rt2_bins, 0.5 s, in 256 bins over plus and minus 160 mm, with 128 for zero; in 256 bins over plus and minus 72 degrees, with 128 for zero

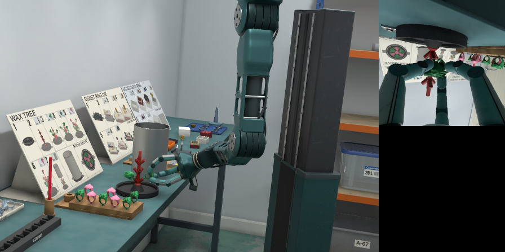R 284 -297 68, 93 -7 -35, 21 91 36, 24, tips 0 -26 152, 13 8 153, -17 10 152. Base. Camera 567 1388 570, -22 -96 -19, -97 21 8

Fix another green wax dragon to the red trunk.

0 129 127 127 128 127 128 215 128 126 128 130 130 129 125 130 129 128 128 128
